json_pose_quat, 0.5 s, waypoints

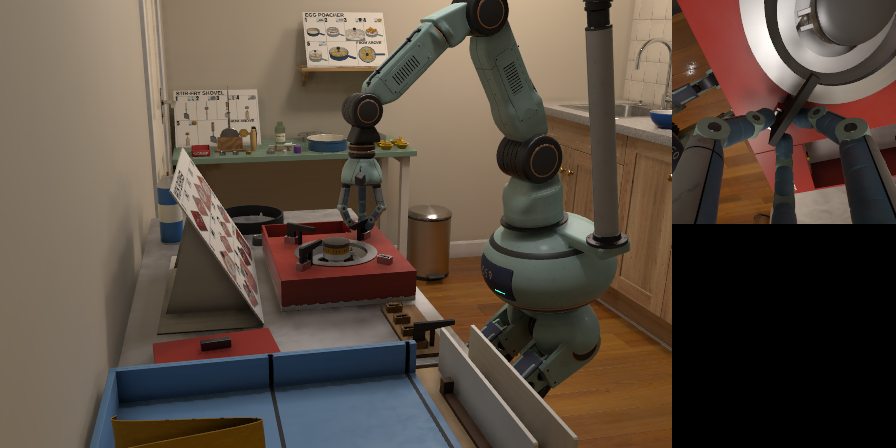R 415 40 107, 1 6 -100, 61 -79 -4, 20, tips 0 -18 147, 15 9 146, -16 9 146. Base. Camera 917 1371 535, -30 -91 -29, -95 31 0
{"arm": {"position": [0.415, 0.040, 0.107], "rotation": [0.026, -0.947, -0.321, -0.015], "gripper": 0.020, "thumb": [0.000, -0.018, 0.147], "index": [0.015, 0.009, 0.146], "middle": [-0.016, 0.009, 0.146]}, "base": [0.000, 0.000, 0.000]}

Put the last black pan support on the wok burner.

{"arm": {"position": [0.418, 0.073, 0.138], "rotation": [0.024, -0.955, -0.295, -0.015], "gripper": 0.030, "thumb": [0.000, -0.023, 0.147], "index": [0.020, 0.012, 0.146], "middle": [-0.020, 0.011, 0.146]}}
